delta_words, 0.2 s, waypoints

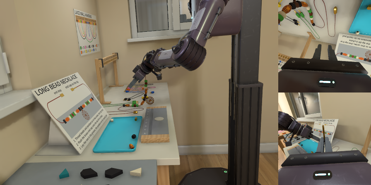R 27 171 1319, -77 0 -63, -63 1 77, 4. L -64 246 1187, -63 68 38, -32 22 -92, 21. Base. Camera 417, -2 24 97, 100 8 0

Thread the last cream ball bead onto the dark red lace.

R right 0 tipaway 0 close 4 L left 27 down 31 near 29 tipnear 4 ccw 6 tipright 12 B501500500
